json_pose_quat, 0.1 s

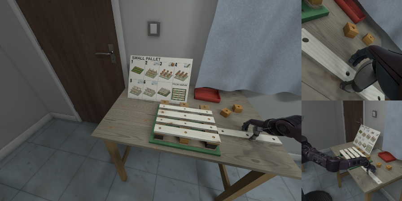R 483 -486 7, 0 0 -100, 98 -20 0, 47, tips 13 10 104, 20 69 105, 5 69 105, -8 35 49, -18 34 44. Base. Camera 137 -3 487, 79 0 -61, 0 -100 0
{"arm": {"position": [0.483, -0.486, 0.007], "rotation": [0.002, -0.774, -0.633, -0.002], "gripper": 0.047, "thumb": [0.013, 0.010, 0.104], "index": [0.020, 0.069, 0.105], "middle": [0.005, 0.069, 0.105], "ring": [-0.008, 0.035, 0.049], "little": [-0.018, 0.034, 0.044]}, "base": [0.000, 0.000, 0.000]}

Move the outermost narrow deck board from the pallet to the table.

{"arm": {"position": [0.490, -0.470, 0.042], "rotation": [0.002, -0.774, -0.633, -0.001], "gripper": 0.046, "ring": [-0.008, 0.035, 0.053], "little": [-0.018, 0.033, 0.047]}}
